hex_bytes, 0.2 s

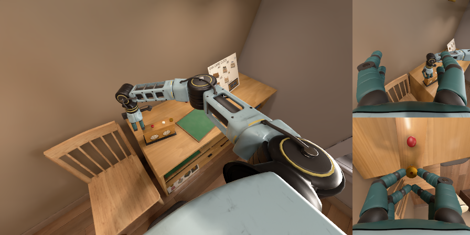R -203 520 391, 0 100 0, 40 0 -92, 18, tips 19 -16 131, 19 18 131, -19 7 128, -19 -6 128. L -374 109 132, 7 14 99, 100 1 -7, 112, tips 19 66 131, 19 -66 131, -19 -66 131, -19 66 131. Base. Head -33 48. Camera 670, 0 75 66, 100 0 0

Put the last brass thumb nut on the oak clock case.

81580283D800800800F90800800800800800800800800800800800800800800800800800800000800800800800800800800800800800800800800800800800800
